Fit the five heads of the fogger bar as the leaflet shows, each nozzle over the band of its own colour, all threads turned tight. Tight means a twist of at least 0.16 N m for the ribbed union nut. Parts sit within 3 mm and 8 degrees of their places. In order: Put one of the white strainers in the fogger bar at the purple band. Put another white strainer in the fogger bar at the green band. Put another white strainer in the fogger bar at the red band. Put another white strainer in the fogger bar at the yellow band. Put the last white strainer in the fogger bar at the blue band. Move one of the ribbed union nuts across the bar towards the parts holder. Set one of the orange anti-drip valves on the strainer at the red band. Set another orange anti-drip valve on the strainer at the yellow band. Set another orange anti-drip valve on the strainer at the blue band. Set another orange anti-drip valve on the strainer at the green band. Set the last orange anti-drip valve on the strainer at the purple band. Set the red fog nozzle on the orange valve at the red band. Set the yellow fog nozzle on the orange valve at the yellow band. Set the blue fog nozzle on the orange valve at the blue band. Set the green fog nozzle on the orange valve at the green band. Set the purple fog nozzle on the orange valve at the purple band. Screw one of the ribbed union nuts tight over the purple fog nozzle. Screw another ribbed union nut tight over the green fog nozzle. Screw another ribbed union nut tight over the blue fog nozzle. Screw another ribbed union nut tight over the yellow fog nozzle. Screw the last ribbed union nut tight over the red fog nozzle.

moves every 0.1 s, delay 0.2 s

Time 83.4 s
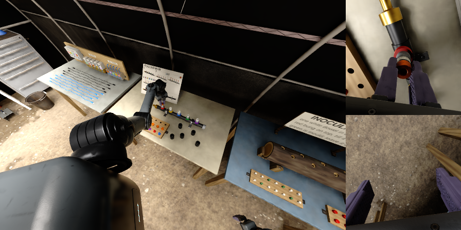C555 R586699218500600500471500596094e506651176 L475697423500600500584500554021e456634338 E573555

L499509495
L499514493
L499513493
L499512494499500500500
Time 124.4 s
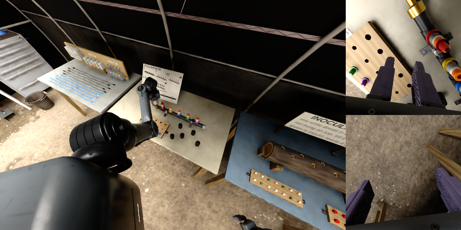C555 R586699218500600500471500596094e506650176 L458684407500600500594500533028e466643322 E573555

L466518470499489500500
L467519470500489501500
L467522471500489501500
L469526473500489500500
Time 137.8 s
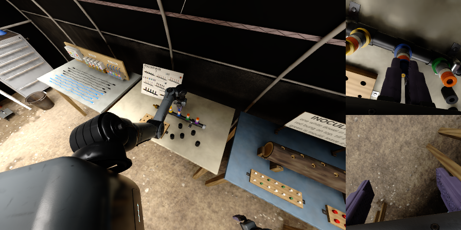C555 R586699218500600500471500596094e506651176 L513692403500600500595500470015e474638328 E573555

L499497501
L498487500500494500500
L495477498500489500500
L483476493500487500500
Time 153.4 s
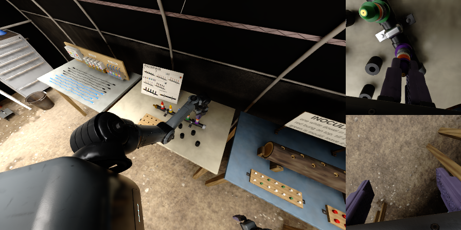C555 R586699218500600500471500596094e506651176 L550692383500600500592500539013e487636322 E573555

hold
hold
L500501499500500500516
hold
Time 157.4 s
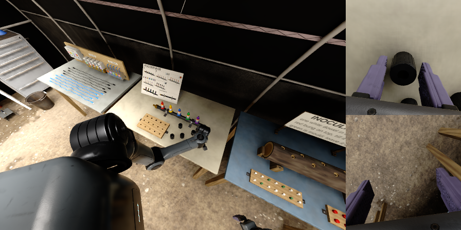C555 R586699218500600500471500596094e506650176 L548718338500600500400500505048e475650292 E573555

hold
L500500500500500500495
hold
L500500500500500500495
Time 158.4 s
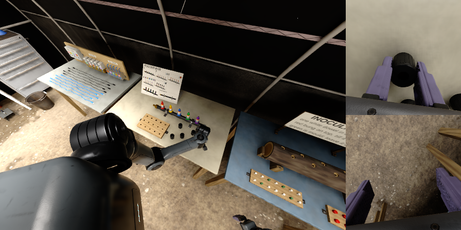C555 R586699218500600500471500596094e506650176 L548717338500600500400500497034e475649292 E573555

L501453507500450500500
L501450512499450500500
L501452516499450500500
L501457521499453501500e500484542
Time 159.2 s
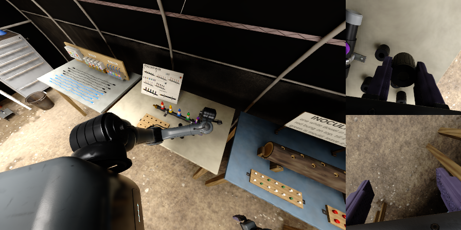C555 R586699218500600500471500596094e506650176 L549680350499600500490500401034e474642319 E573555

L503485549501449500500
L503498549501450500500
L503510547501450500500
L502520535501450500500
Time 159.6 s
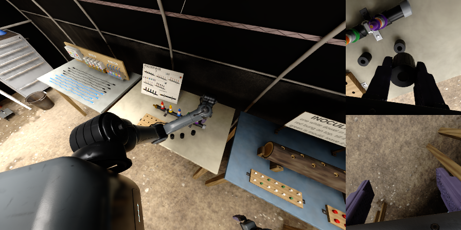C555 R586699218500600500471500596094e506651176 L550671370500600500562500422034e482637325 E573555

L501524520501450500500e527483503
L500519508501463500500e522486501
L500508501501484501500e510494500
L499503499e502499501
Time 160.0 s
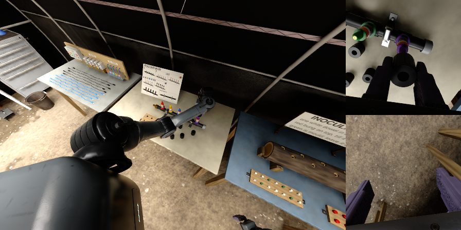C555 R586699218500600500471500596094e506650176 L551680383500600499599500485034e493629327 E573555

L499501500500500500500
hold
hold
L500507501
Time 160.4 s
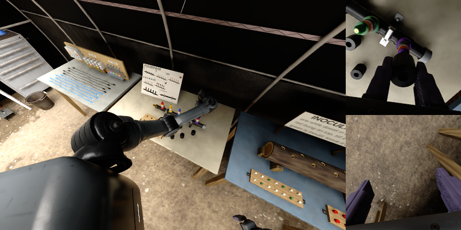C555 R586699218500600500471500596094e506651176 L551681383500600500600500492034e494629327 E573555

L500517501
L501521500
L501518500e512498489
L500516500e511497491
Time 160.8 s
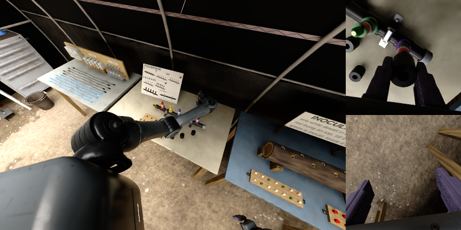C555 R586699218500600500471500596094e506650176 L551686383500600499600500492034e497629324 E573555

L500516500e510497491
L500516500e509497493
L500512500e507497495
L500507500e504499497
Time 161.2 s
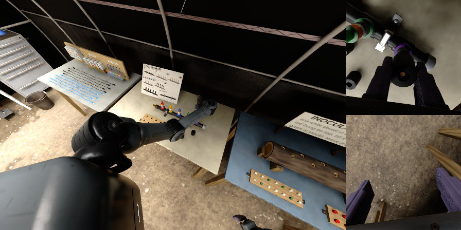C555 R586699218500600500471500596094e506650176 L551693383500600500600500492034e502628320 E573555

L500503500e502500499
Le501500499
hold
hold
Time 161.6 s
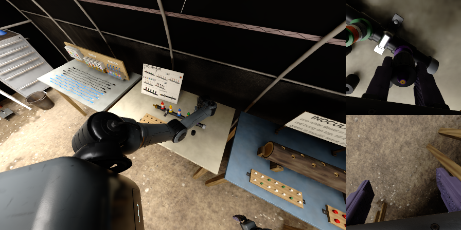C555 R586699218500600500471500596094e506651176 L551696383500600500600500492034e503627320 E573555

L501501500500511500500e501500499
L501501501500528500500
L501501501500541499500
L500501501500550499500
L500501501500554500500
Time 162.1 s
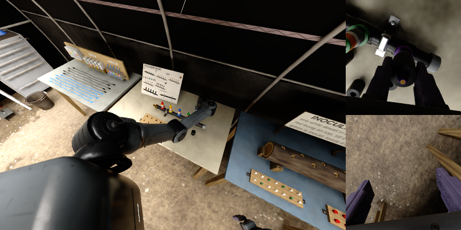C555 R585699218500600500471500596094e506650176 L551696383500600500593500465034e501629320 E573555

L500501501500554500500
L500501501500555500500
L500501501500555500500
L500501501500555500500
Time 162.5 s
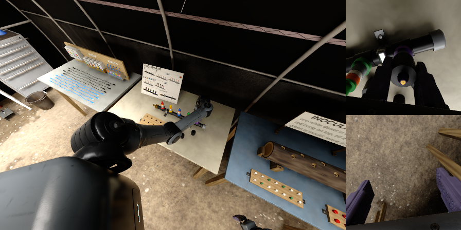C555 R586699218500600500471500596094e506650176 L551696383500600500539500408034e494634319 E573555

L500501501500555500500
L500501501500555500500
L500501502501555500500
L500501502501555500500
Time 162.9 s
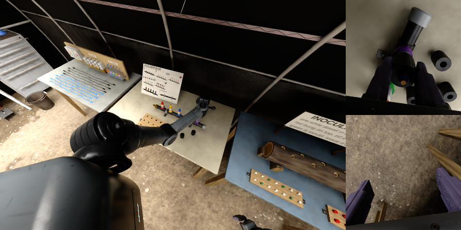C555 R586699218500600500471500596094e506650176 L551696383500600499457499409034e490637319 E573555

L500501502501554500500
L500501502501554500500
L500501502500555500500
L501501502500555500500
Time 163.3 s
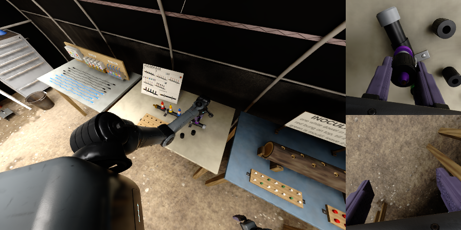C555 R586699218500600500471500596094e506650176 L551696383500600500404500470034e487638319 E573555

L501501502500555500500
L501501502501555500500
L501501502501555499500e500494512
L501501502500554500500
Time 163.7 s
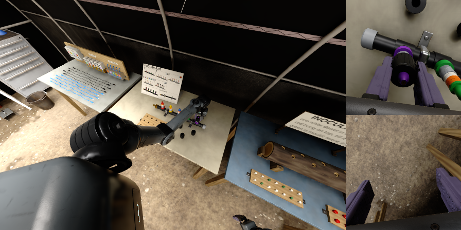C555 R585699218500600500471500596094e506650176 L551696383499600499414500551034e487637321 E573555

L501501502500555500500
L501501502500555500500
L501501502501555500500
L502501502501555499500
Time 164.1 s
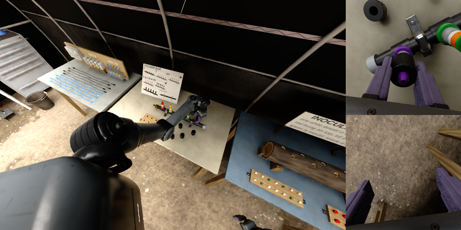C555 R585699218500600500471500596094e506650176 L550696383500600499480501598034e487633327 E573555

L502501501500555499500
L501501501501555500500
L501500501501555500500
L501500501500555500500
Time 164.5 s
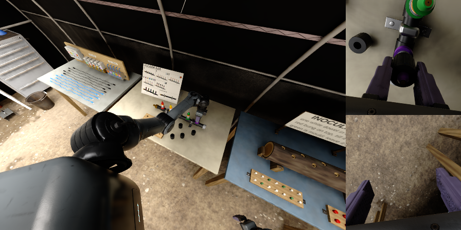C555 R585699218500600500471500596094e506650176 L551696383500600499559501581034e488627335 E573555

L501500501501555500500
L501500501501555500500
L501500501500555500500
L501500501500554500500
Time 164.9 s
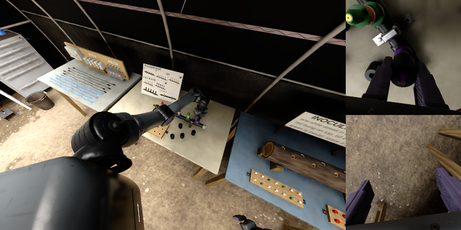C555 R586699218500600500471500596094e506650176 L551696383500600500599500510034e488620342 E573555

L501500501500555499500e499493506
L501500501500555499500
L501500501500554500500
L501500501500551500500
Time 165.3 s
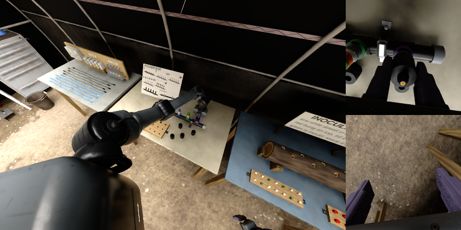C555 R586699218500600500471500596094e506650176 L551697383500600500574500433034e488616345 E573555

L500500501500545500510
L500500501500532500509
L500500501500517500500
L500500501500507500500
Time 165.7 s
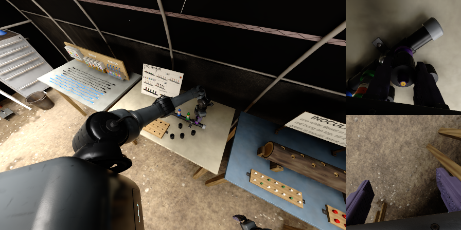C555 R586699218500600500471500596094e506650176 L551697383499600500512500401034e488614347 E573555

hold
hold
hold
hold
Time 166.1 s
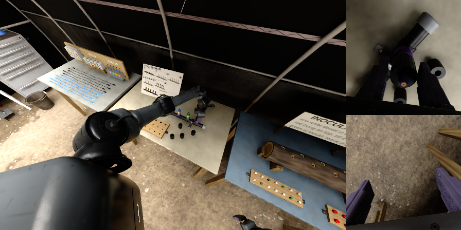C555 R586699218500600500471500596094e506650176 L551697383500600500502500400043e488613348 E573555

hold
L500500500500481500500
L500500500501461500500e498509495
L500501500501451500500
L500501500500447500500
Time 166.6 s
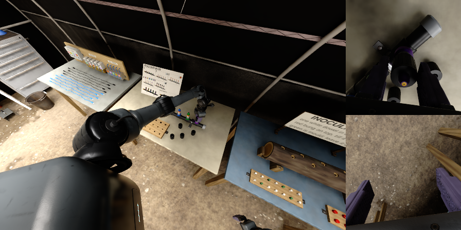C555 R586699218500600500471500596094e506651176 L551697384500600500531500405043e488615347 E573555

L500500500500447500500
L500500500500446500500
L500500500500446500500e499512490
L500500500500447500500
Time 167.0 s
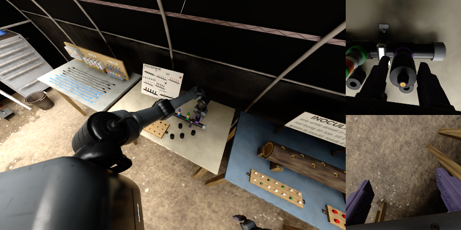C555 R586699218500600500471500596094e506651176 L551697383500600500591500458043e487618344 E573555

L500501499500446500500
L500500500501446500500
L500500500500446500500
L500500500500446500500e501514484
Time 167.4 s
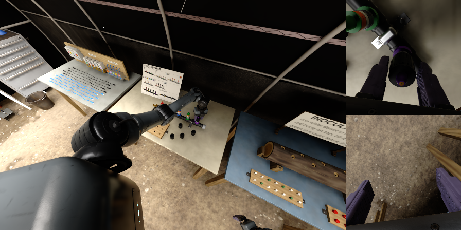C555 R586699218500600500471500596094e506651176 L551697383500600500592500539043e487623339 E573555

L500500500500447501500
L500501500500446500500
L500500500501446500500
L500500500501447501500
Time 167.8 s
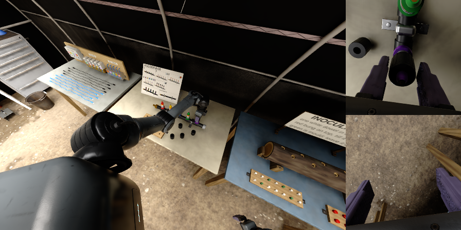C555 R586699218500600500471500596094e506650176 L551697383500600500533500595043e487630332 E573555

L500500500500447500500
L500500500500447500500
L500500500500446500500
L500500500501446500500
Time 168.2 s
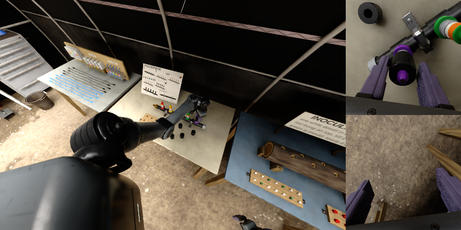C555 R586699218500600500471500596094e506650176 L551697384500600499452500588043e487635325 E573555

L500500500501447500500
L500500500500447500500
L501500500500447500500
L501500500501447500500
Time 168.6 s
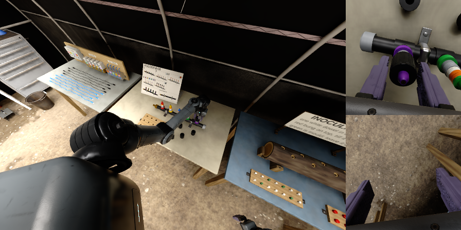C555 R586699218500600500471500596094e506651176 L551697383500600499403500523043e487637321 E573555

L500500500501446501500
L499500500500446500500
L500500501500446500500
L500500500500446500500
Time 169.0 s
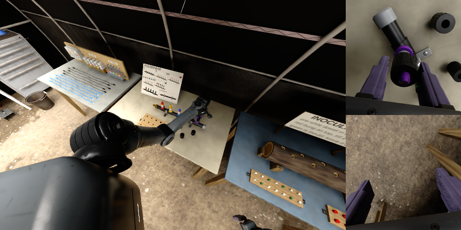C555 R586699218500600500471500596094e506651176 L551697383500600500417500444043e488638319 E573555

L501500500500447500500
L500500500500447500500
L500500500501447501500
L500500500500446501500e510493501
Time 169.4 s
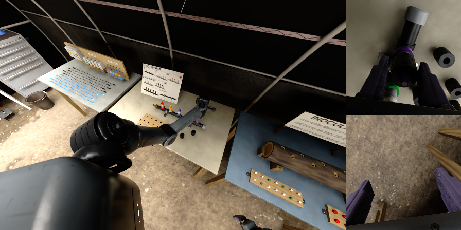C555 R586699218500600500471500596094e506651176 L551697383501600499486500401043e491636318 E573555

L500500500500446500500
L500500501500447500500
L500500500500447501500
L500499500500447501500
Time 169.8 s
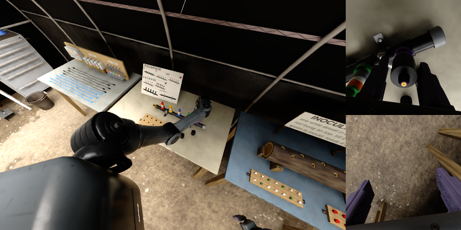C555 R586699218500600500471500596094e506651176 L551697383501600500564499423043e497632319 E573555

L500500500500450500500e516488501
L500500500500457500495
L499500499500473501500
L500500500500488501500
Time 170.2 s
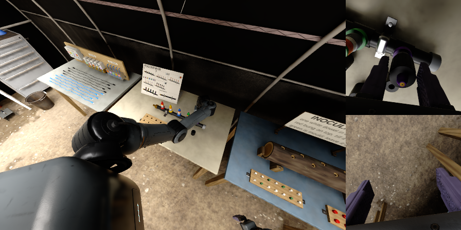C555 R585699218500600500471500596094e506651176 L551697383501600500599499488043e504627319 E573555

hold
hold
L500500500500501500495
hold
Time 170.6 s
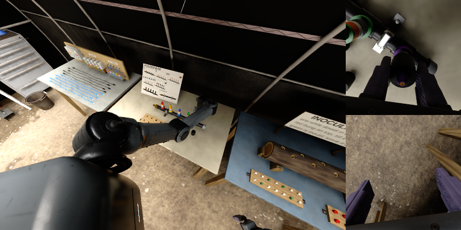C555 R586699218500600500471500596094e506651176 L551697383500600500600500499038e506625320 E573555

L501500500500500500495
hold
L501500500500500500495
hold
hold
